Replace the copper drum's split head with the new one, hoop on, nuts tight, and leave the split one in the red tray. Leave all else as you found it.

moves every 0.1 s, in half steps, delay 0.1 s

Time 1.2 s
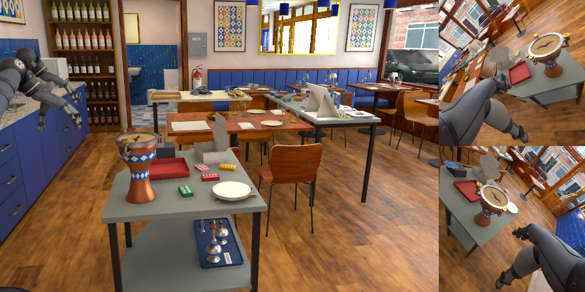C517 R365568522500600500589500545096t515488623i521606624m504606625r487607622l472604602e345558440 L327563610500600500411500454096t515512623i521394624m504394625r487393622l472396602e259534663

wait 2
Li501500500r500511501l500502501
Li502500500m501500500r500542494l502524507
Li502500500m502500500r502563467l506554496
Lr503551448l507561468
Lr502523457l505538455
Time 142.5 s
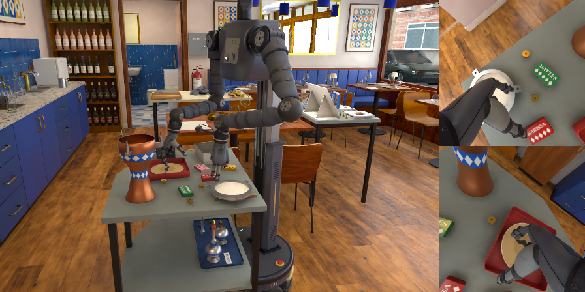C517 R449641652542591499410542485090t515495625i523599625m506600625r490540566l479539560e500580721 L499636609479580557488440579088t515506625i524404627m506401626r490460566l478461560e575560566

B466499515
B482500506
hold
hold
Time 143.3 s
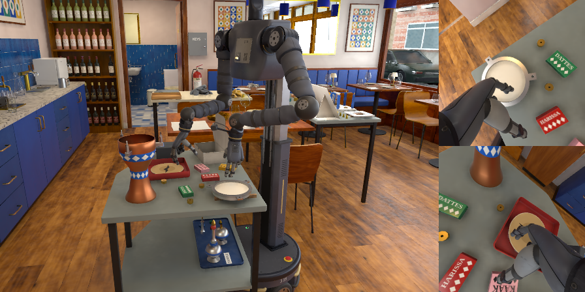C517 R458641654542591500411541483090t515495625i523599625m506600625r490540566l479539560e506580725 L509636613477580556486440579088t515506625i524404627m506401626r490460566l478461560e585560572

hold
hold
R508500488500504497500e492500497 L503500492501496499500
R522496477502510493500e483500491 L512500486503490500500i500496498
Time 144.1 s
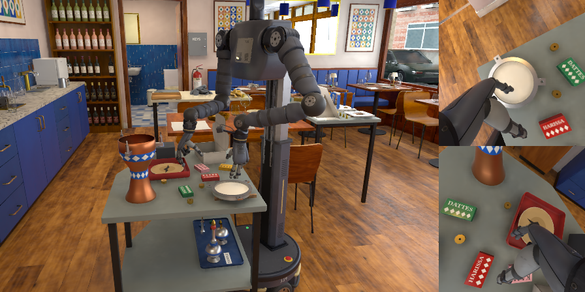C517 R468640642550586493414550500090t515495625i523599625m506600625r490540566l479539560e501580718 L514636606468577556473436572088t515506625i523404627m506401626r490460566l478461560e592556569

R555494433502530482500e471494459 L533502459510472499500
R555494436499532482500e482496457 L533502459510472502500
R557494435498532480500e492494456 L532500460510470502500
R557494435497532481500e496494455 L532500460510470502500
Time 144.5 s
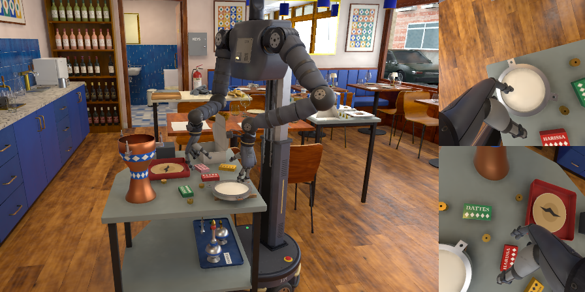C517 R480639627559579481424562520090t515495625i523599625m506600625r490540566l479539560e497579709 L521636597456572553459431559089t515506625i523404627m506401626r490460566l478461560e600549566

R558494433497532481500e492492459 L532502458508472503500
R557494435495530483500e485490462 L532502458508472503500
R551494440495528486500e483490467 L529502463508474503500
R545496448495526486500e489492470 L526500469507478502500
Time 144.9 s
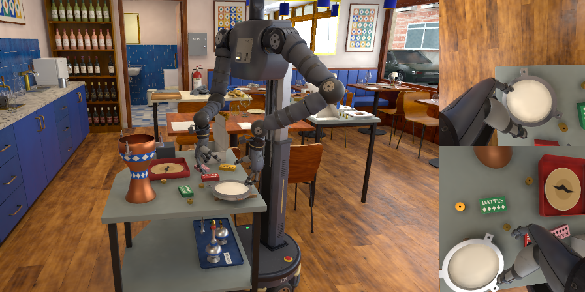C517 R493637613562571465438571533090t515495625i523599625m506600625r490540566l479539560e494577700 L527636588444568547449427545089t515506625i523404627m506401626r490460566l478461560e606541564

R533498465496518490500e494494478 L518500478504484502500
R521496478497512494500e496496487 L512500486503488503500
R510498488499506496500e492498494 L506500492
R506500495e490498498 L503500497500498500500
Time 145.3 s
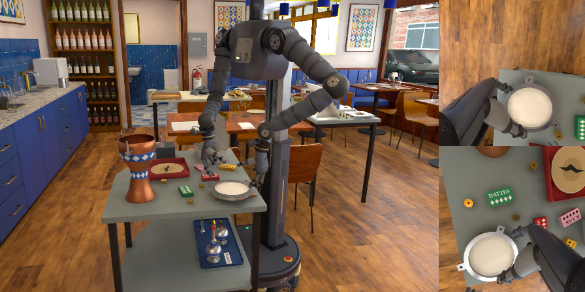C517 R498636606561566457446575538090t515495625i523599625m506600625r490540566l479539560e493576697 L530636584439566544446425538089t515506625i523404627m506401626r490460566l478461560e608538563

R501500499499500499500e493498501
hold
L500500500
hold
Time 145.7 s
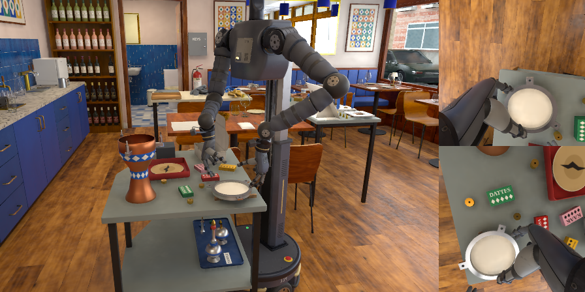C517 R498636606562566457446575538090t515495625i523599625m506600625r490540566l479539560e492576697 L529636584439566543446425538089t515506625i523404627m506401626r490460566l478461560e608538563

R500502500 L500502500
R500516497e492498497 L499516499
R502532496e482494492 L499532499
R501538499e476492492 L497538500
R501534499500502500500e478490490 L497536500
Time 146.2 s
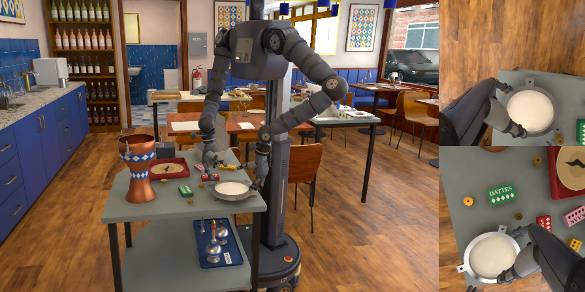C517 R498641606562566457446575538090t515495625i523599625m506600625r490540566l479539560e490575696 L529641584439566543446425538089t515506625i523404627m506401626r490460566l478461560e607540564

R500532500e481490491 L499532501
R500530500e484492488 L499530501
R504522499e486494488 L496520504
R509510495e492494488 L493510507
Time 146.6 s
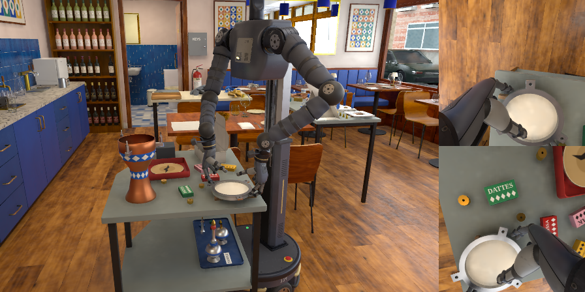C517 R499648605561566456446575538090t515495625i523599625m506600625r490540566l479539560e486573693 L528648584439566543446425538089t515506625i523403627m506401626r490460566l478461560e605546567

R509504492e495494488 L490504507
R509500492e493494490 L490502507
R510498493e493496490 L491500508
R509498495e495496491 L493500507i501494498
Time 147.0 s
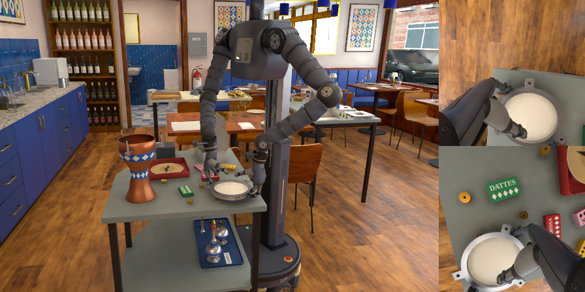C517 R501649604561566457446575538091t515495625i523601625m506600625r490540566l479539560e484572691 L527649586439566543446425538089t515506625i523402627m506401626r490460566l478461560e604548568

R510498493e495494491 L490498507i501494497
R512500492i500498501e493494490 L490498507i501494497
R510498493i500497501m500497501e492494491 Li501496497
Ri500495501e492496494 L493498507i501496496
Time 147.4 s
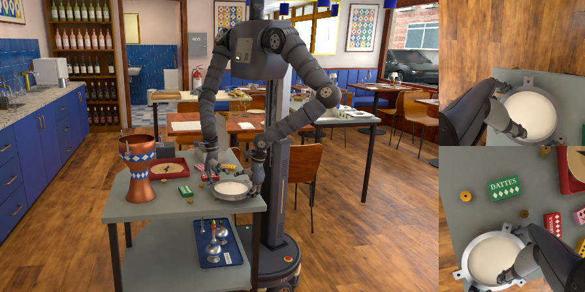C517 R502649603561567457446574539093t515495625i524603625m506602625r490540566l479539560e482570690 L526649586439567543446426539094t515506625i524397625m506398625r490460566l478461560e604549568

R507496496m501496501 L494496505i500499497
R506490497i500494501m501495501e487496498 L494490505i500501499m500505501
R507474496i500494501m501495501e475490499 L494476505i499504502m500507501
R506460497m500494501e466486501 L493462504i499505503m500508501
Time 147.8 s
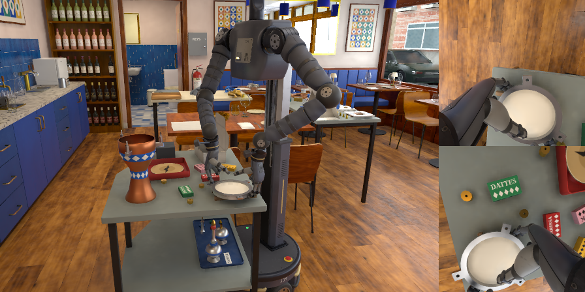C517 R502646603561567457446574539092t515494625i524601625m507602625r490540566l479539560e479569690 L526646586439567543445426539095t515506625i524396623m506395625r490460566l478461560e604547568

R506456497e473490503 L493456504i499506503m500509501
R507460496i499494502 L494460505i499506503m500510501
R509474498m500494501 L494474505i499506502m500510501
Li499507502m500511501
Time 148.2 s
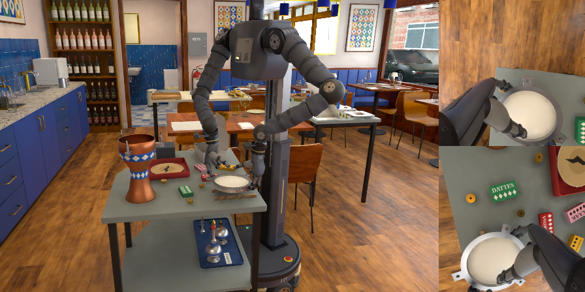C517 R501639603560567457446574539091t515494625i524601625m507601625r490540566l479539560e474567691 L526639586440567543445426539093t515506625i524398625m506398625r490460566l478461560e606543565

hold
Li500506501m500510501
Ri499493501m500493500 Li500506501 B501500500
Lm500510501 B510500501
B525500502
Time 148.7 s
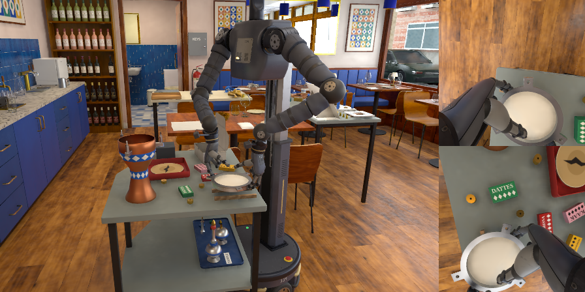C517 R501639603560567457445574539090t515494625i524600625m506600625r490540566l479539560e473567690 L526639586440568543445426539091t515506625i524401626m506400625r490460566l478461560e605543564

Rm500494501 B538500502
R501502486 B542500502
B537500502
B523500501
